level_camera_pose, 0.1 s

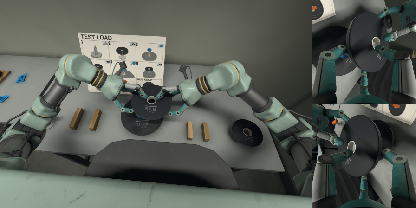R 37 457 314, -75 66 5, 66 75 -5, 63, tips 0 -39 146, 34 20 147, -34 20 147. L -72 456 323, 74 67 -6, 66 -75 -6, 62, tips 0 39 147, 34 -20 146, -34 -19 146. Base. Head 5 56. Camera 625, 0 83 55, 100 0 0
R509614329425566505566575495063t500500500i500500500m500500500 L482614331574567494566425494062t500500500i500500500m500500500 B500500500 E500500

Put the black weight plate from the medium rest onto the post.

R499618332426567506566575495048t500500501i500493499m502493499 L472618334574567494567426494047i498507499m501505499
